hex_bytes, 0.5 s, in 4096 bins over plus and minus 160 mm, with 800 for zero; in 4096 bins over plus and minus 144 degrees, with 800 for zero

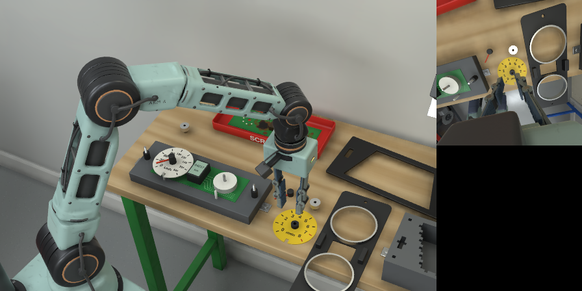R 57 1110 930, -1 100 0, 87 1 -49, 32. Base. Camera 1163, -6 70 71, 100 9 0

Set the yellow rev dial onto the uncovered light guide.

7F38749AB800800800C53800800800
